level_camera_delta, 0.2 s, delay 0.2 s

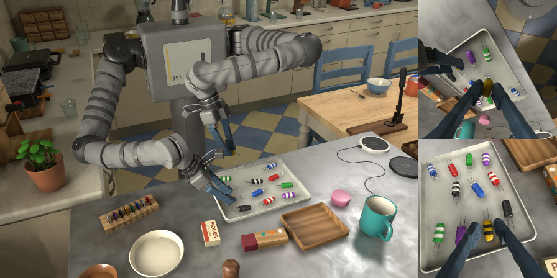R 33 681 706, 61 79 10, 16 0 -99, 27. L 41 578 811, 31 94 -14, 41 0 91, 17. Camera 710, -2 55 83, 100 4 0

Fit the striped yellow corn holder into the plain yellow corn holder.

R500505500500500500500 L500500500500500500483
